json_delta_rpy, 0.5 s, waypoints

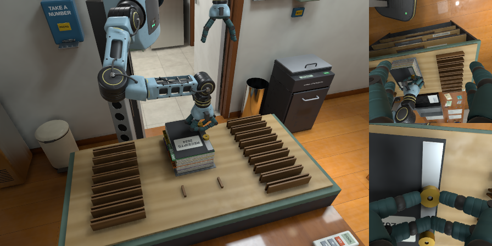R 386 -368 101, 0 1 -100, 88 48 0, 18, tips 19 -17 107, 19 17 108, -19 5 104, -19 -5 104. L 419 -71 372, 5 -22 -97, 97 23 0, 112, tips 19 66 131, 19 -66 131, -19 -66 131, -19 66 131. Base. Camera 449 -1105 768, -14 75 -65, 99 16 -2

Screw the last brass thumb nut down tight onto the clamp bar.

{"right": {"position": {"x": -17.0, "y": -0.1, "z": 0.0}, "rotation": {"roll": 0.0, "pitch": 0.1, "yaw": -54.2}, "grip": 0.02, "thumb": {"thumb_x": 0.0, "thumb_y": 15.0, "thumb_z": -10.2}, "index": {"index_x": 0.0, "index_y": -22.0, "index_z": -20.0}, "middle": {"middle_x": 0.0, "middle_y": -13.0, "middle_z": -11.8}, "ring": {"ring_x": 0.0, "ring_y": 12.6, "ring_z": -11.9}}, "left": {"position": {"x": -0.1, "y": 0.2, "z": 0.1}}, "base": {"forward": 0.1, "left": 0.0, "turn_left": 0.0}}
